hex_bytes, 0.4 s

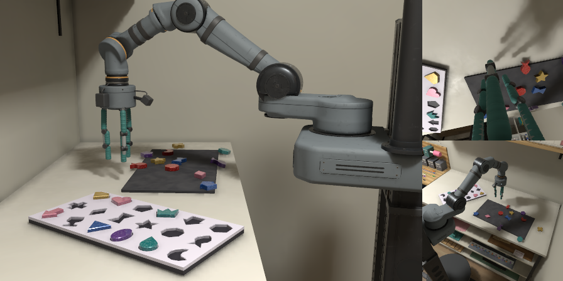R -261 299 1235, 0 100 -1, -49 1 87, 50. Base. Camera 1197, 0 20 98, 100 0 0

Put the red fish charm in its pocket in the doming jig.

4FAB0E8567F77F479F9B3800800800
